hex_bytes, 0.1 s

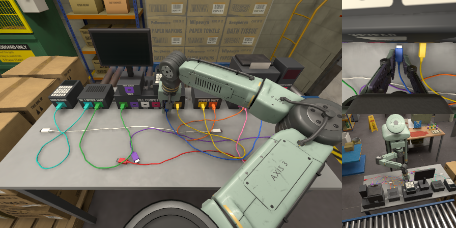R -19 449 488, -11 96 26, 99 11 0, 16. Base. Head 0 45. Camera 496, 0 71 71, 100 0 0

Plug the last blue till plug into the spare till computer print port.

8257FF80A800800800FF9800800800800800
